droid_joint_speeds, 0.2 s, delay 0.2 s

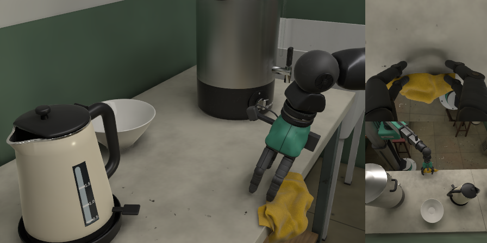R joints 51 89 89 -8 -78 125, 471 -571 20, 2 -26 -97, -100 -8 0, 78, tips 19 -47 147, 18 47 147, -18 47 146, -18 -46 147. Torso joints 727. Camera 1111 -346 479, -74 -51 -44, -55 83 -3

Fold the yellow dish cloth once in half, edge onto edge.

[0.04, 0.001, 0.001, 0.15, 0.10, -0.67, 0.39, 0.000, 0.000, 0.000, 0.000, 0.000, 0.000, 0.000, 0.000, 0.000, 0.000, -0.006, 0.003, 0.000]
